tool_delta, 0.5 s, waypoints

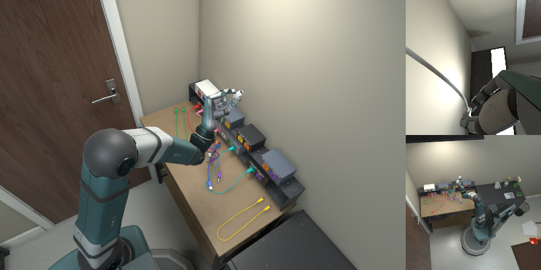R 116 462 557, 87 -47 16, -46 -64 61, 2, tips 15 35 124, 16 61 125, 7 44 63. Base. Camera 977, 2 76 65, 100 -3 0

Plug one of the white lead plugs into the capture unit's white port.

R500500500500500500498t503523491i505476490m500500500 B500500500
